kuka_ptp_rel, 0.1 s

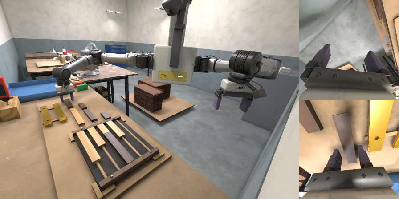R joints 81 97 -93 89 91 -78 -54, 338 -684 45, 0 0 -100, 72 -69 0, 46. L joints 98 37 -87 88 96 -98 52, 577 203 209, 0 0 -100, 0 -100 0, 94. Torso joints 247. Base. Camera 1082 -73 436, -91 -8 -41, -11 99 5

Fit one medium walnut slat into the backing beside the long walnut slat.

R: PTP_REL {A1 -0.43, A2 -0.15, A3 -0.42, A4 -0.12, A5 0.08, A6 0.84, A7 0.00}
